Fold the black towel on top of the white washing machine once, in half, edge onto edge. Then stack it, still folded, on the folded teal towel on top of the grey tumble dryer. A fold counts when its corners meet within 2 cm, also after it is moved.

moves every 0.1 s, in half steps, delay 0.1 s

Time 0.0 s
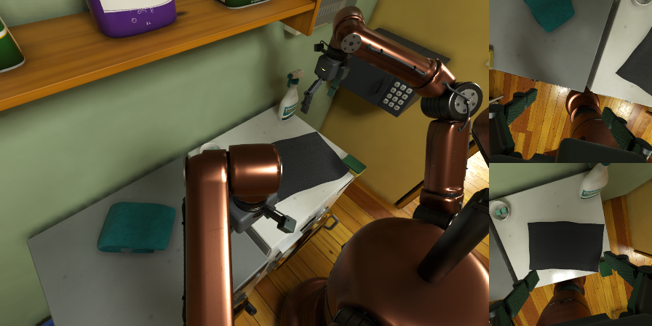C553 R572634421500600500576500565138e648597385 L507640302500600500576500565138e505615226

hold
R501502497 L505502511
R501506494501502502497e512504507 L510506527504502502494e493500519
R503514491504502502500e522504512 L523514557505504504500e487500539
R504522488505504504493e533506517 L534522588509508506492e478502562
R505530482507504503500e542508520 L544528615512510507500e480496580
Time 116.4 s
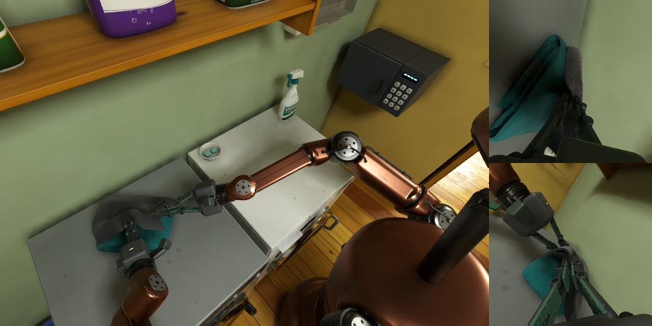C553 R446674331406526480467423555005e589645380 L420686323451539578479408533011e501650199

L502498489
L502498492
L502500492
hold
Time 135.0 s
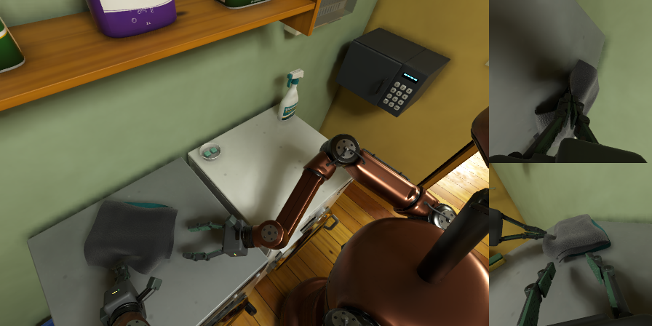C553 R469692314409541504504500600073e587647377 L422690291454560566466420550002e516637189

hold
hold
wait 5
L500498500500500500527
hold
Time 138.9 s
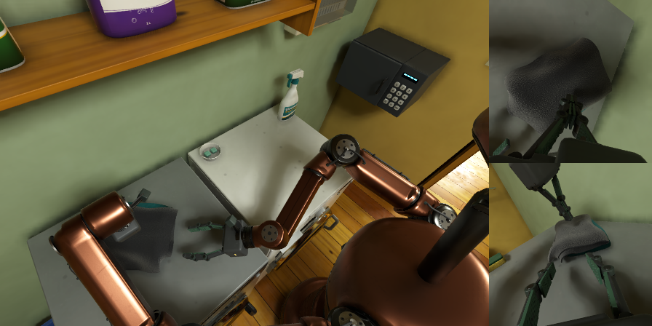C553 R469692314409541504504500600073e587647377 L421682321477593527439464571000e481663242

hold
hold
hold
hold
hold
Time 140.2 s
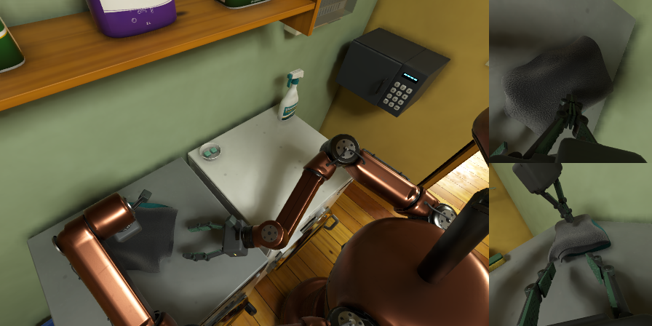C553 R469692314409541504504500600073e587647377 L421683321476593527439464571000e481664242

L503512501
L500514500
L500514500
L500514500
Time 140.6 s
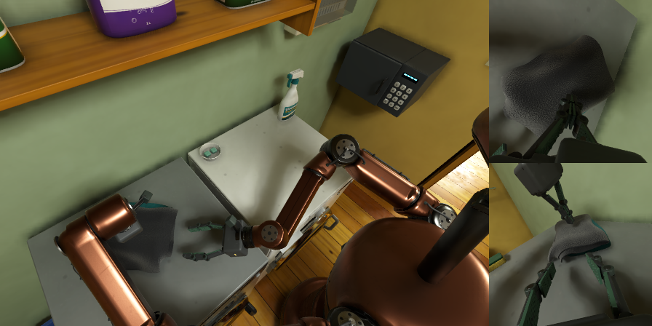C553 R469692314409541504504500600073e587647377 L421685322476593527439464571000e481665241

L502514499
L502514499
L502514499
L503514501
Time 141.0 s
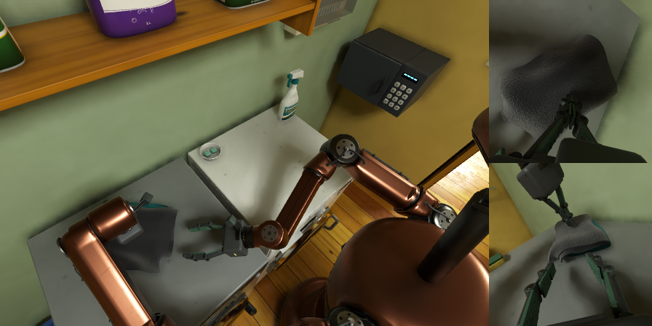C553 R469692314409541504504500600073e587647377 L421687321476593527439464571000e481666240

L503516501
L503516501
L500516500
L501514502
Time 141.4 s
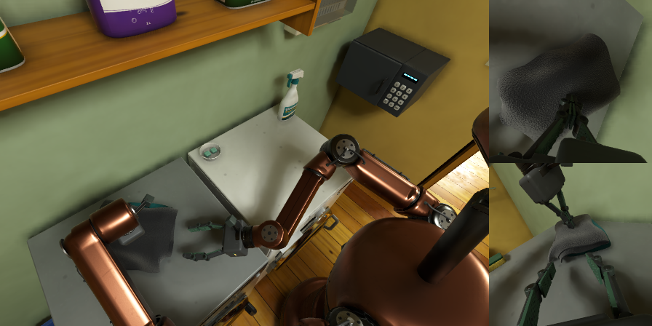C553 R469692314409541504504500600073e587647377 L421690321476593527439464571000e481667239

L502498499
hold
hold
hold
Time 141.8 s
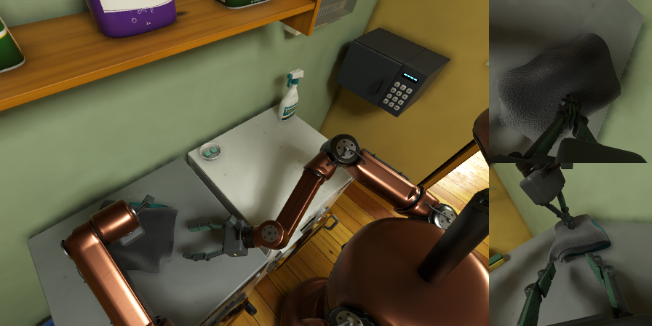C553 R469692314409541504504500600073e587647377 L421690321476593528439463571000e481667239

hold
L501500502
hold
L502500506
L502500513
L501500523
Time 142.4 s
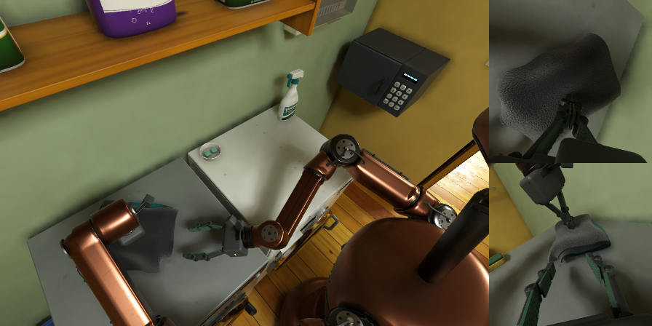C553 R469692313409541504504500600073e587647377 L421690322476593527439464571000e481667239

L501500531
L500500533
L500500533
L500500526
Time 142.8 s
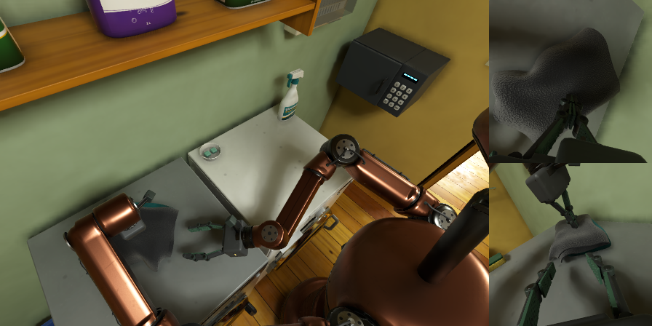C553 R469692314409541504504500600073e587647377 L421690326476593527439464571000e480667243

L501500516
hold
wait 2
L501500502
hold
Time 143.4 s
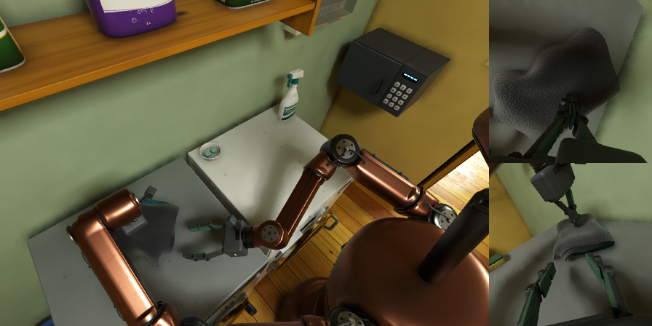C553 R469692314409541504504500600073e587647377 L421690328476593527439464571000e480667246

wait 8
R501498504507496500500 L501490502
R499498510516492502496 L500480500
R498498518527488501500 L501462497
R496498524535484503492 L500452493501500502510
R496498527543482503500 L500450478505502504507
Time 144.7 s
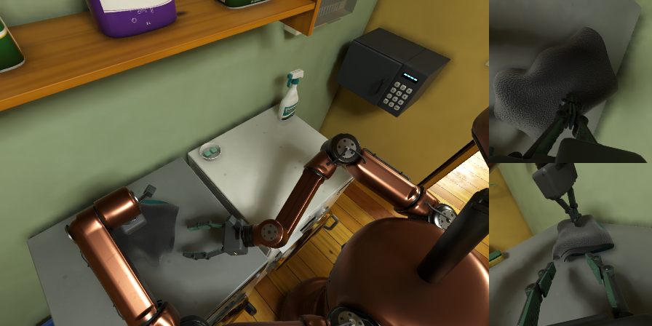C553 R469692315409540504501494600070e587646377 L421688328476593527439464571000e480666246

R495498529545480504497e512468500 L498458463512504507510
R494498530545480504500e514466500 L498470442517508511500
R494498530545480504496 L496480424523510514511
R494498530544480502500 L496484414525512517500
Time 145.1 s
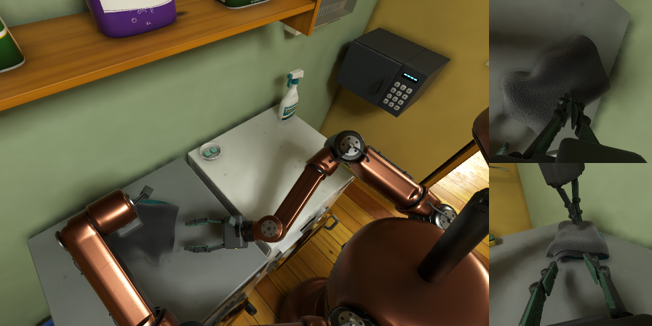C553 R468692319408538503492471595062e589642378 L420681324474591532442459570009e481664241

R495498529544480502496 L496484410528512517506
R495496529544480502500 L498484413525512517500e562464350
R497498528542482501496 L500484416524512515508e579426358
R496498527540482503500 L502486427523512514500e598380376
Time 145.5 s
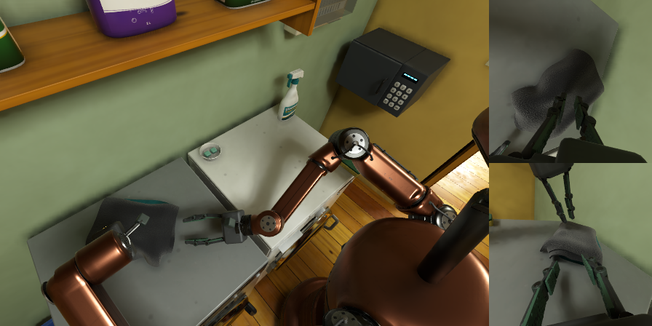C553 R467692323407536502482450585055e591637378 L419680311469583546450445566021e487663218

R496498524535484503500 L502490437522512512500e611346406
R498498523535484503496 L498496442520512513505e609346436
R498498525537484502500 L491504442523510514500e595380455
R497498528540482503496 L483512437524508515506
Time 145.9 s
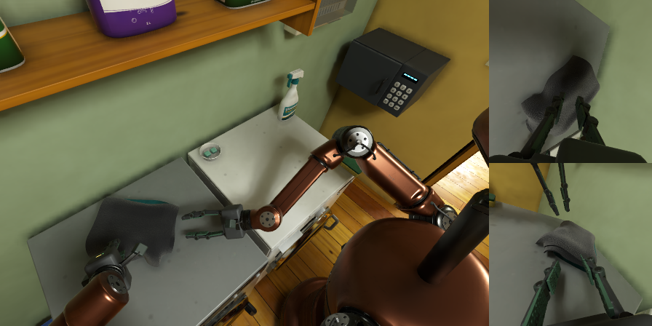C553 R466692327406535501476433571048e592635378 L420678301467575557459434563030e502644201

R494498528543480503500 L479526435527508516500
R493498529544480502496 L479536442527508516505
R494498530545480504500e510482501 L481548453527510516500
R495498529545480504496 L479558461527510516504
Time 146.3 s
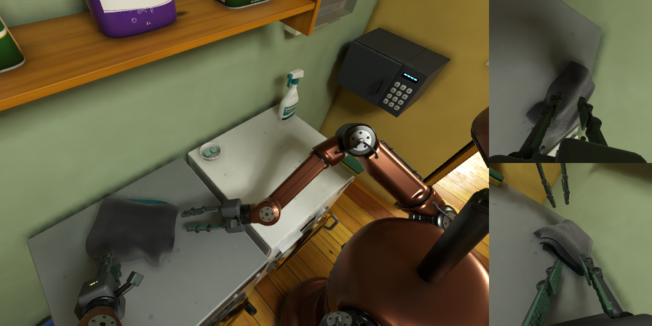C553 R466692332406533499471420552041e594632378 L417681292465564568468423555040e512635195

R496498524537482502500 L483554470522508515500e503538472
R498500518529486500500 L487544480517506511500e500538478
R498502516520490501500 L492532488510504508500e499536484
R499496513517494501500 L492520488508502505500e498538482
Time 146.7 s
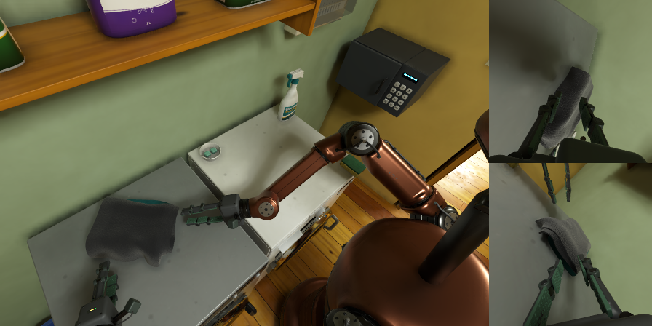C553 R465692335406533497468410531037e595630378 L414689286464552577476415546044e513641190

R499496510516494502500 L494516487506502506500e497546481
R499498510514494500500 L495518492508502505500e493552483
R499500510514494500500 L496520493506504506500e495558482
R498500511516492502500 L497520495508504505500e495560484
